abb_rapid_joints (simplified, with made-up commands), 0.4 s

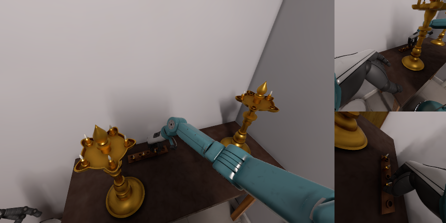R joints 52 9 -37 45 60 -57 -53, 597 -108 34, 0 -1 -100, 50 87 0, 0, tips 15 35 124, 16 57 125, 7 44 68. L joints -16 53 13 107 101 -59 -9, 362 315 149, -18 -65 -74, -96 26 0, 48, tips 15 -4 125, 15 -90 126, 6 -44 74. Torso joints 323. Base. Head -18 38. Camera 145 -27 652, 75 -24 -62, -31 -95 0
T_ROB_R: MoveAbsJ [52.4,9.3,-36.7,44.7,60.2,-57.0,-52.9], v10, fine, tool0;
T_ROB_R: g_MoveTo 0.2;
T_ROB_R: Set_thumb [15.3,35.2,124.2];
T_ROB_R: Set_index [16.1,57.2,125.4];
T_ROB_R: Set_middle [6.7,43.5,68.3];
T_ROB_L: MoveAbsJ [-15.7,53.1,13.2,107.2,100.8,-58.6,-9.1], v10, fine, tool0;
T_ROB_L: g_MoveTo 47.6;
T_ROB_L: Set_thumb [15.2,-4.1,124.6];
T_ROB_L: Set_index [15.2,-89.6,125.7];
T_ROB_L: Set_middle [6.3,-43.9,74.3];
Set_torso [323.1];
Set_base [0.0,0.0,0.0];
Set_head [-17.9,38.0];

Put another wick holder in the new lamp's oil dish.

T_ROB_R: MoveAbsJ [52.2,10.2,-36.7,47.4,59.7,-58.3,-51.0], v30, fine, tool0;
T_ROB_R: g_MoveTo 0.0;
T_ROB_R: Set_thumb [16.2,46.0,120.4];
T_ROB_R: Set_index [17.8,46.5,121.6];
T_ROB_R: Set_middle [6.8,43.5,64.4];
T_ROB_L: g_MoveTo 47.8;
T_ROB_L: Set_thumb [15.1,-4.2,124.6];
T_ROB_L: Set_index [15.2,-89.8,125.7];
T_ROB_L: Set_middle [6.3,-43.9,74.5];
